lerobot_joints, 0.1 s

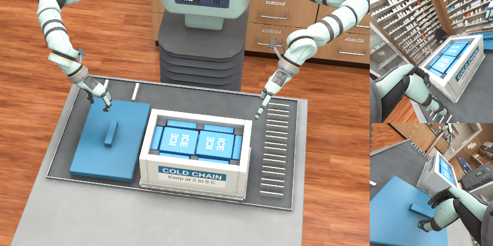R joints 66 71 -55 87 135 -76 -25, 528 -263 140, -1 0 -100, 34 94 0, 41, tips 13 11 105, 18 65 105, 4 65 105. L joints 76 88 -64 112 108 -54 45, 502 243 213, -3 -25 -97, -94 33 -5, 63, tips 10 4 105, 16 -29 61, 3 -114 98. Torso joints 277. Base. Camera 1768 199 1579, -64 -10 -76, -15 99 0
{"right_j1.pos": 65.9, "right_j2.pos": 70.8, "right_j3.pos": -54.6, "right_j4.pos": 87.1, "right_j5.pos": 134.6, "right_j6.pos": -76.1, "right_j7.pos": -24.6, "right_grip.pos": 51, "right_thumb_x.pos": 12.9, "right_thumb_y.pos": 10.8, "right_thumb_z.pos": 104.6, "right_index_x.pos": 17.7, "right_index_y.pos": 64.6, "right_index_z.pos": 105.5, "right_middle_x.pos": 3.6, "right_middle_y.pos": 64.8, "right_middle_z.pos": 105.2, "left_j1.pos": 76.3, "left_j2.pos": 87.5, "left_j3.pos": -64.0, "left_j4.pos": 112.2, "left_j5.pos": 108.4, "left_j6.pos": -54.3, "left_j7.pos": 44.9, "left_grip.pos": 79, "left_thumb_x.pos": 9.6, "left_thumb_y.pos": 4.5, "left_thumb_z.pos": 104.7, "left_index_x.pos": 16.4, "left_index_y.pos": -29.2, "left_index_z.pos": 60.8, "left_middle_x.pos": 3.3, "left_middle_y.pos": -113.8, "left_middle_z.pos": 98.1, "t1.pos": 276.7, "forward.pos": 0.0, "left.pos": 0.0, "turn_left.pos": 0.0}

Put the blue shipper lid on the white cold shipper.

{"right_j1.pos": 67.4, "right_j2.pos": 64.1, "right_j3.pos": -54.5, "right_j4.pos": 79.2, "right_j5.pos": 137.6, "right_j6.pos": -82.3, "right_j7.pos": -32.3, "right_grip.pos": 48, "right_thumb_x.pos": 12.8, "right_thumb_y.pos": 13.5, "right_thumb_z.pos": 104.5, "right_index_x.pos": 17.7, "right_index_y.pos": 62.6, "right_index_z.pos": 105.4, "right_middle_x.pos": 3.6, "right_middle_y.pos": 64.5, "right_middle_z.pos": 105.2, "left_j1.pos": 74.5, "left_j2.pos": 95.4, "left_j3.pos": -62.6, "left_j4.pos": 114.2, "left_j5.pos": 114.0, "left_j6.pos": -56.7, "left_j7.pos": 34.8, "left_grip.pos": 79, "left_thumb_x.pos": 9.6, "left_thumb_y.pos": 4.6, "left_thumb_z.pos": 105.4, "left_index_x.pos": 16.4, "left_index_y.pos": -29.2, "left_index_z.pos": 60.7, "left_middle_x.pos": 3.4, "left_middle_y.pos": -114.3, "left_middle_z.pos": 97.2, "t1.pos": 276.7, "forward.pos": 0.1, "left.pos": -0.2, "turn_left.pos": 0.0}
